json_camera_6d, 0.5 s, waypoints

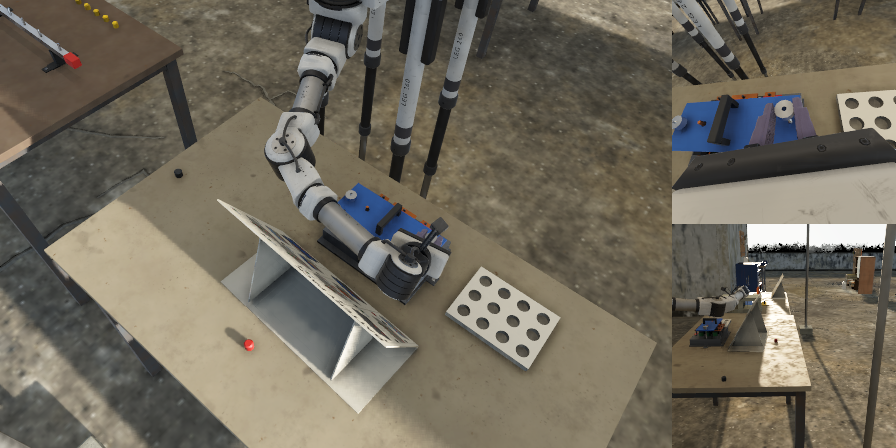R 200 31 1094, 40 -27 87, 86 43 -27, 25. Base. Camera 1839, 3 -58 -81
{"arm": {"position": [0.200, 0.031, 1.094], "rotation": [0.301, -0.863, -0.405, 0.864, 0.427, -0.267], "gripper": 0.025}, "base": [0.000, 0.000, 0.000]}

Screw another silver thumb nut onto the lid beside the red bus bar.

{"arm": {"position": [0.200, 0.040, 1.102], "rotation": [0.297, -0.865, -0.404, 0.868, 0.421, -0.263], "gripper": 0.000}, "base": [0.000, 0.000, 0.000]}
